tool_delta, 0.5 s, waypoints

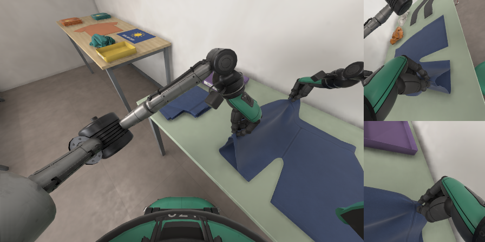R 533 393 445, 0 100 0, 0 0 100, 0, tips 17 34 124, 21 50 126, 3 47 125, -13 47 121, -28 49 110. L 173 327 214, -1 100 0, -91 0 41, 0, tips 16 -45 125, 21 -58 125, 5 -38 120, -12 -46 122, -28 -49 109. Base. Head 0 46. Camera 1299, 0 79 61, 100 0 0

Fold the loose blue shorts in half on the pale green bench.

R489488486500500497500t505544475i497474486m503488493r500501500l500500500 L516462468501500509500t505456473i499525488m501503498r500500500l500500499 B500500500 E500500
